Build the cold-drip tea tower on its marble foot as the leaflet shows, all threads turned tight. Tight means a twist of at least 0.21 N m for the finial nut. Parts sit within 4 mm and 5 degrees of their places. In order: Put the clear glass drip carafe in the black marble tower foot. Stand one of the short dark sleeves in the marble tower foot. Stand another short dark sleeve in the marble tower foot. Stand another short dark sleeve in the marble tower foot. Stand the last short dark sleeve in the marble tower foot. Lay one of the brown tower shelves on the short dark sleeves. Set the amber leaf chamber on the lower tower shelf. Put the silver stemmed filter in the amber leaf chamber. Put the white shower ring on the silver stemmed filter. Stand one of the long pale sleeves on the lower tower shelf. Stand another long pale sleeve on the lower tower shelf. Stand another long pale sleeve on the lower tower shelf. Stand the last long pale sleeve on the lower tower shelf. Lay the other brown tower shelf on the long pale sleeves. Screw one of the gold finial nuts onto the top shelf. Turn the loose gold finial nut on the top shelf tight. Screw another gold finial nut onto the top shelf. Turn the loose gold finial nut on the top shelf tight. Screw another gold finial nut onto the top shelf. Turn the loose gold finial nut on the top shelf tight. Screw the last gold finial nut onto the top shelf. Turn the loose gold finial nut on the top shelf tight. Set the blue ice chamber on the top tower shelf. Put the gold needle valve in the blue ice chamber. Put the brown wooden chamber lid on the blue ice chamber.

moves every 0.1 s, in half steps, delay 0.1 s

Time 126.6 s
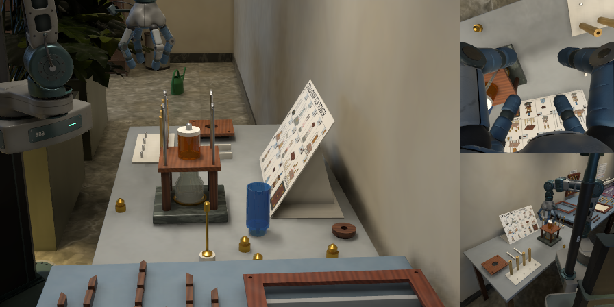C521 R445595685500600500583500556075t500453658i547500657m500547657r453500657e379525652

B501500535
B500500519
hold
R499498498
hold
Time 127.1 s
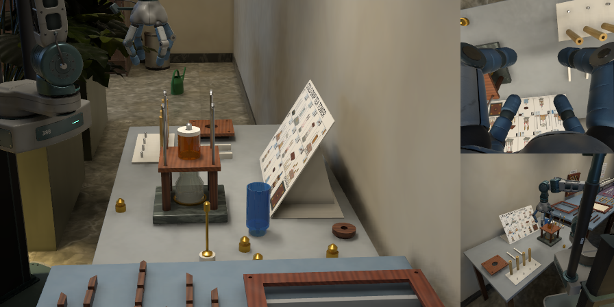C521 R445595695500600500578500563075t500453658i547500657m500547657r453500657e383525657

R501500497
hold
hold
hold
hold
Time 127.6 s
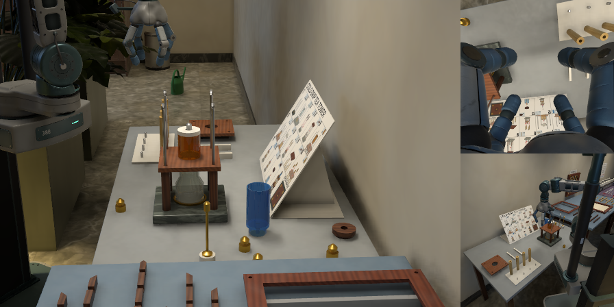C521 R445595694500600500578500563075t500453658i547500657m500547657r453500657e383525657

R499512503500502500500t500505500i490500501m500490501r510500501
R498528508500504500500
R498552520500504500500t500505500i495500500m500496500r505500500
R499570533500506500500t500505500i496500500m500496500r504500500
R500580551500508500500t500503500i495500499m500495499r505500499
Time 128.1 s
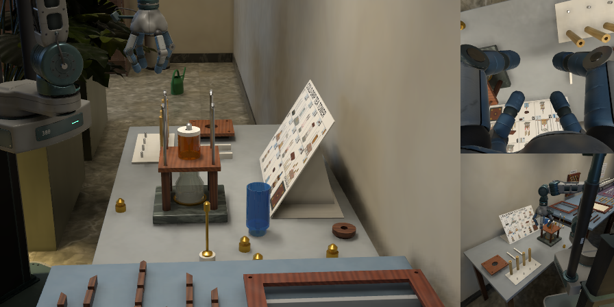C521 R444603697500600500579500561063t500458658i540500658m500540658r461500658e384525658

R503578565500508500500t500508498i485500496m500485496r515500496
R507574572502506499500t500504499i495500499m500495499r505500499
R508572574502506499500t500501500i503500501m500503501r497500501
R511572570
R512572565
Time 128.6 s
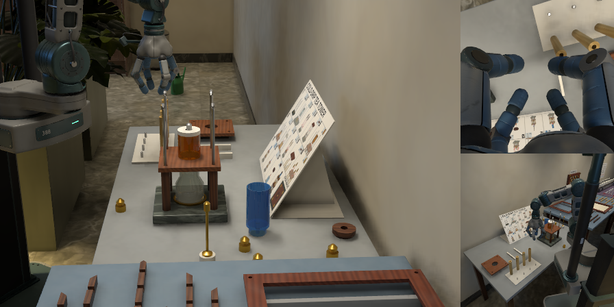C521 R446624714500600499583501555051t500464657i534500657m500534657r467500657e396525670

R513570550
R510564533i501500500
R506550518
R504536507
R502518503
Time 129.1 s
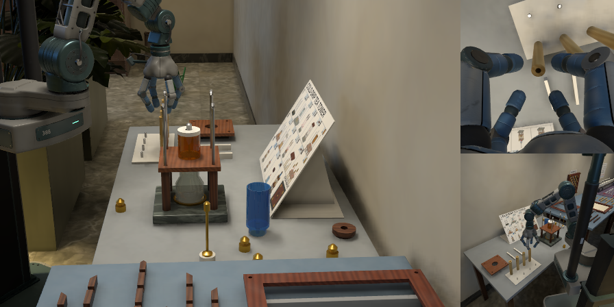C521 R448641724500600500583500555055t500463657i537500658m500537658r463500658e409530686

R501506502
hold
hold
R499516498t500511500i488500500m500488500r513500500
R499534498
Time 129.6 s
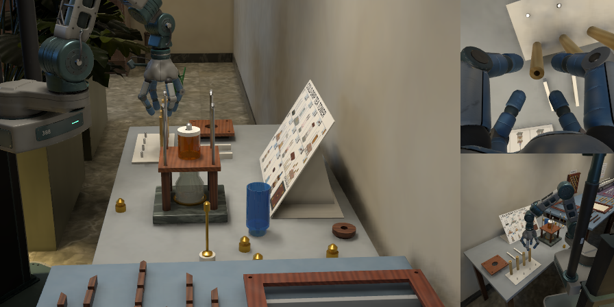C521 R448642725500600500583500555055t500463657i537500658m500537658r463500658e409530686

R500544500t500512500i487500500m500487500r513500500
R500542500t500512500i487500500m500487500r513500500
R500536500t500510500i494500500m500494500r506500500
R500526500t500505500i494500500m500494500r506500500
R500514500t500501499i496500498m500496498r504500498
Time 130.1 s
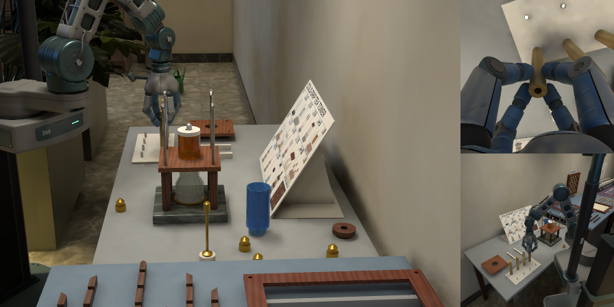C521 R448653725500600500583500555019t500482658i520500658m500520658r481500658e414533691

R499504498t500505497i489500495m500489495r511500495
Rt500510495i483500491m500483491r517500491
Rt500512494i481500490m500481490r520500489
hold
hold
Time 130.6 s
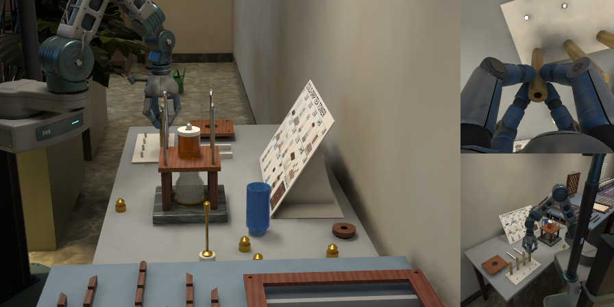C521 R448654724500600500583500556015t500483656i517500657m500517657r484500657e415534692

hold
hold
hold
R500476500
R499452498
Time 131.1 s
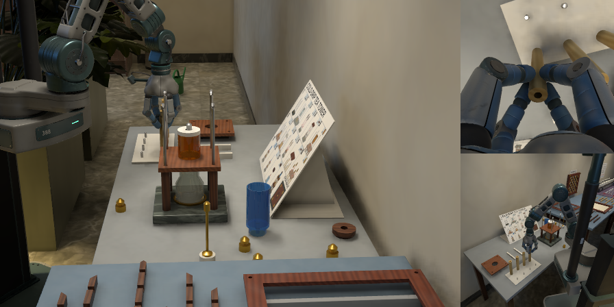C521 R448653724500600500583500556015t500484656i517500657m500517657r484500657e415534691

R498434489
R499426478
R498418462
R497416446
R498416437
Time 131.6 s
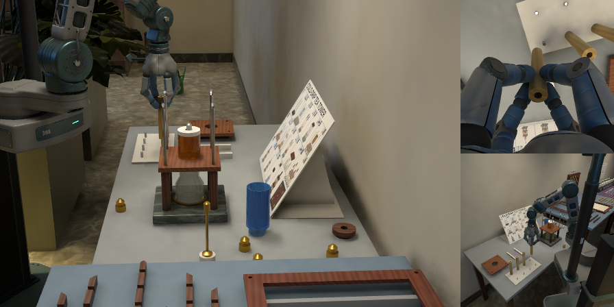C521 R448634719501600500583499556015t500484656i517500657m500517657r484500657e405528680

R500418433
R504420431498494501500
R508422430498490501500
R514422429498490501500
R518424427498490501500
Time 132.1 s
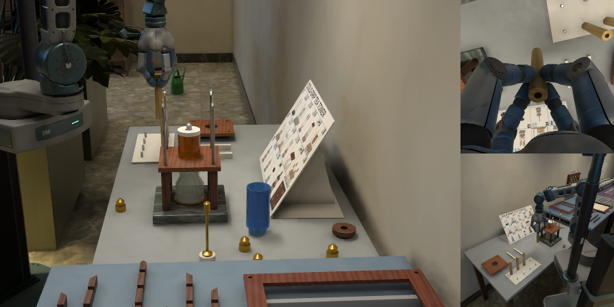C521 R449612701501600501580499559015t500484656i517500657m500517657r484500657e392525664

R520428423498488501500
R521432421498488501500
R522434418498488501500
R521436416498490501500
R518440416
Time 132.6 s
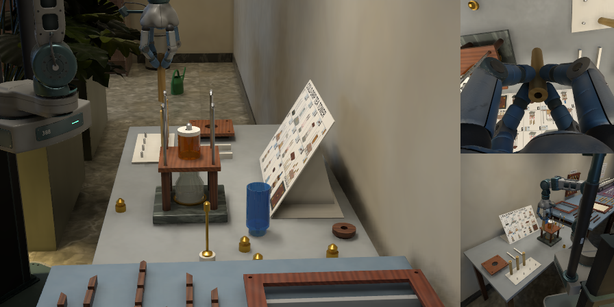C521 R454593680500600500574500568015t500484656i517500657m500517657r484500657e386525657

R517442414500498500500
R517444414
R514450413
R513458423
R510468434
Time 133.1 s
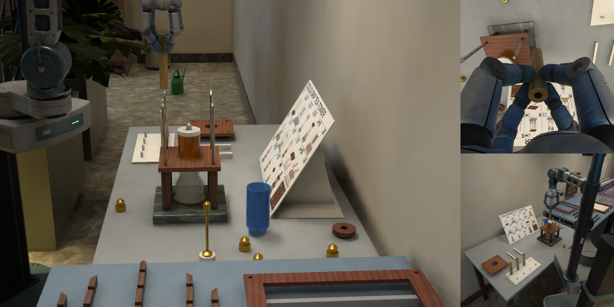C521 R458579657500600500572500569015t500484656i517500657m500517657r484500657e386525654

R507482448
R504498463
R502502480
Rt500510495i482499490r519499490
hold
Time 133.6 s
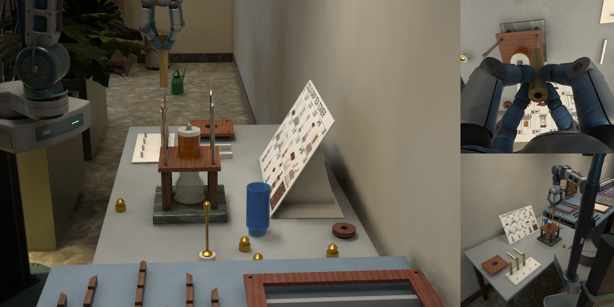C521 R459576647500600500572500569015t500484656i517500657m500517657r484500657e389525651

Ri482499490r519499489
Ri482499490r519499489
R503504501i482499490r519499489
R503506501i482499490r519499490
R501508502i482499490r519499490
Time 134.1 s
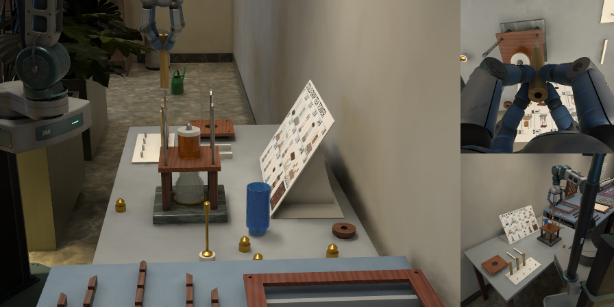C521 R460576647500600500573500569015t500484656i517500657m500517657r484500657e389525651

R500508500i482499490r519499490
R500508500i482499490r519499489
R500510500i482499490m500481490r519499489
R500510500i482498490r519498489
R500510500i482498490r519498489
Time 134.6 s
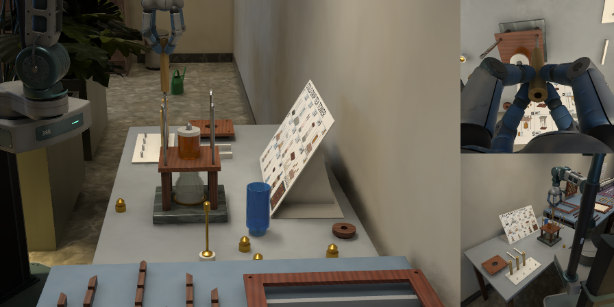C521 R460579647500600500573500569015t500484656i517500657m500517657r484500657e389525651

R500508500i482498490r519498490
R500508500i482498490r519498490
R500510500i482498490r519498489
R499510498i482498490r519498489
R499508498i482498490r519498489
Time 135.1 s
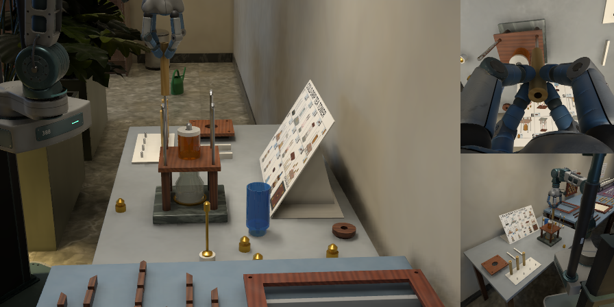C521 R460582647500600500573500569015t500484656i517500657m500517657r484500657e388525651

R500508500i482498490r519498489
Ri482498490r519498489
Ri482498490r519498489
Ri482498490r519498489
Ri482498490r519498489
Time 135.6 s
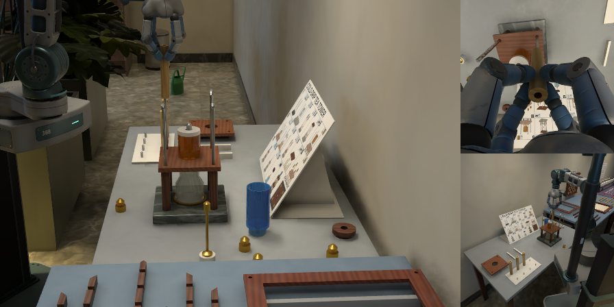C521 R460583647500600500573500569015t500484656i517500657m500517657r484500657e388525651

R500504500i482498490r519498489
R498522501i482498490r519498489
R497546499i482498490r519498489
R499570498i482498490r519498489
R500588500i482498490r519498489
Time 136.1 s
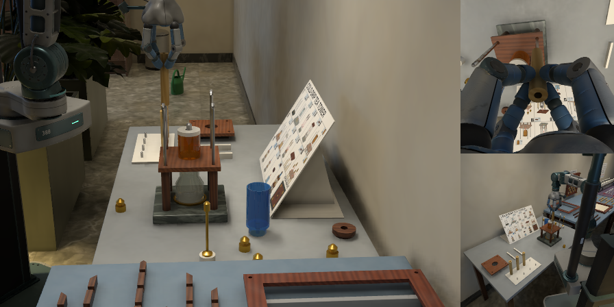C521 R460590647500600500573500569015t500484656i517500657m500517657r484500657e388525651

R500594500i482498490r519498489
R498590501i482498490r519498489
R498580501i482498490r519498489
R500566500i482498490r519498489
R500546500i482498490r519498489
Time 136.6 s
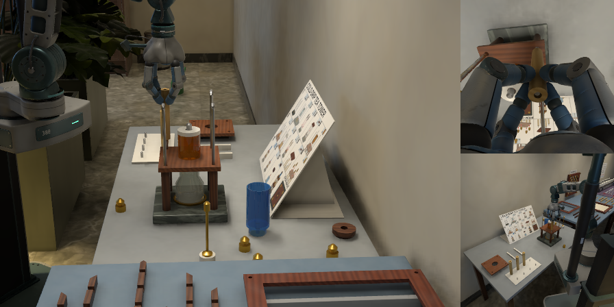C521 R460613647500600500573500569015t500483656i517500657m500517657r484500657e390526650

R500530500i482498490r519498489
R498516501i482497490r519497489
Ri482497490r519497489
R500502500i482497490r519497489
Ri482497490r519497489
